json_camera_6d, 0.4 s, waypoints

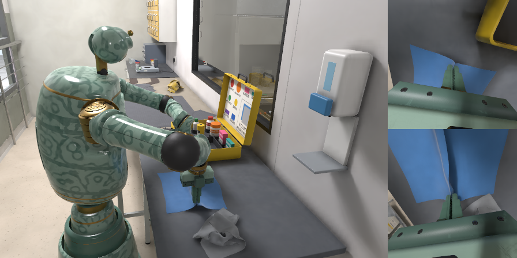R 8 254 1020, -2 93 38, 97 -8 24, 3. L -48 162 1240, -3 92 38, 97 -7 24, 2. Base. Camera 663, 3 -92 -38
{"right": {"position": [0.008, 0.254, 1.020], "rotation": [-0.257, -0.370, 0.893, 0.966, -0.080, 0.245], "gripper": 0.003}, "left": {"position": [-0.048, 0.162, 1.240], "rotation": [-0.253, -0.375, 0.892, 0.967, -0.073, 0.244], "gripper": 0.002}, "base": [0.000, 0.000, 0.000]}

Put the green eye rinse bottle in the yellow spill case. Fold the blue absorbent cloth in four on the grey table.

{"right": {"position": [0.009, 0.223, 1.008], "rotation": [-0.258, -0.369, 0.893, 0.966, -0.079, 0.246], "gripper": 0.000}, "left": {"position": [-0.047, 0.132, 1.228], "rotation": [-0.254, -0.377, 0.891, 0.967, -0.072, 0.245], "gripper": 0.000}, "base": [0.000, 0.000, 0.000]}
